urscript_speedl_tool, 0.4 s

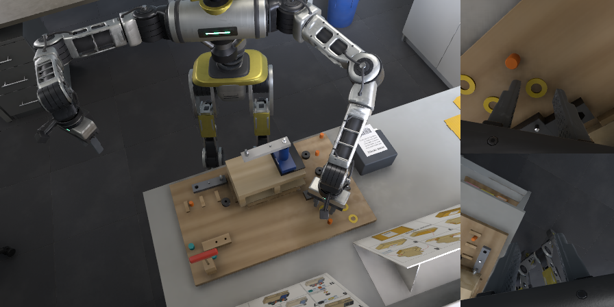R -485 806 565, 0 100 0, -85 0 52, 44. L 192 1066 456, 0 100 0, -84 0 54, 42. Base. Camera 1109, -9 84 53, 99 10 0

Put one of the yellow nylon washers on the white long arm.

speedl(in_tool([0.000, 0.000, 0.000, 0.00, 0.00, 0.00]), a=5) # right
rq_move(152) # right
speedl(in_tool([-0.003, 0.000, 0.025, 0.02, 0.03, 0.00]), a=5) # left
rq_move(158) # left
set_base([0.000, 0.000, 0.000])
